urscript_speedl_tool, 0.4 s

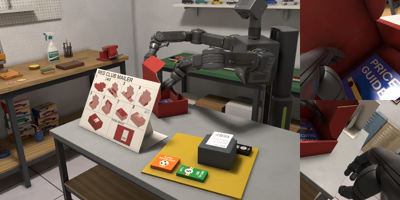R -2 484 1849, 7 99 -14, -61 -7 -79, 19, tips 13 23 105, 18 55 105, 3 55 105, -10 56 102, -23 58 92. L 60 579 1562, -5 99 12, 96 1 27, 81, tips 13 26 94, 18 -104 95, 3 -104 96, -11 -105 93, -23 -96 79. Base. Camera 645, -1 36 93, 100 4 0

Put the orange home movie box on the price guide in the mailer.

speedl(in_tool([0.001, 0.000, 0.000, 0.00, 0.00, 0.00]), a=5) # right
rq_move(194) # right
set_thumb([0.000, 0.000, 0.000]) # right
set_index([0.000, 0.000, 0.000]) # right
set_middle([0.000, 0.000, 0.000]) # right
set_ring([0.000, 0.000, 0.000]) # right
set_little([0.000, 0.000, 0.000]) # right
speedl(in_tool([-0.178, 0.071, -0.134, -0.29, 0.37, 0.88]), a=5) # left
rq_move(0) # left
set_thumb([0.000, 0.000, 0.000]) # left
set_index([0.000, 0.000, 0.000]) # left
set_middle([0.000, 0.000, 0.000]) # left
set_ring([0.000, 0.000, 0.000]) # left
set_little([-0.001, -0.002, -0.002]) # left
set_base([0.000, 0.000, 0.000])
